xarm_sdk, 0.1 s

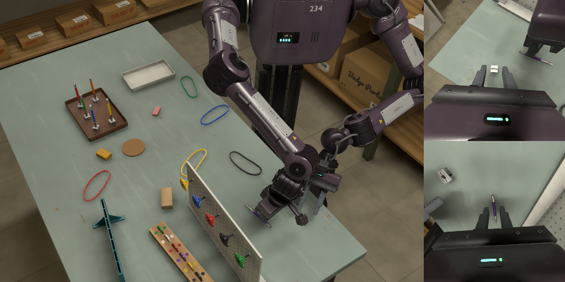R 517 -110 44, -20 -17 -97, 64 -77 0, 23. L 504 11 57, 55 -34 -77, -53 -85 0, 35. Base. Camera 1289 -278 1191, -68 1 -73, 3 100 -1
right.set_servo_cartesian([516.8, -110.1, 44.4, 179.8, 14.9, 39.8])
right.set_gripper_position(181)
left.set_servo_cartesian([503.9, 11.2, 57.4, -179.8, -39.9, -32.0])
left.set_gripper_position(274)
base.move(0.0, 0.0, 0.0)

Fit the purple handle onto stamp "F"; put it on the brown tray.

right.set_servo_cartesian([516.8, -110.0, 44.5, 179.7, 14.9, 39.8])
left.set_servo_cartesian([504.9, 9.7, 56.7, -179.9, -39.9, -32.0])
base.move(0.2, 0.0, 0.0)
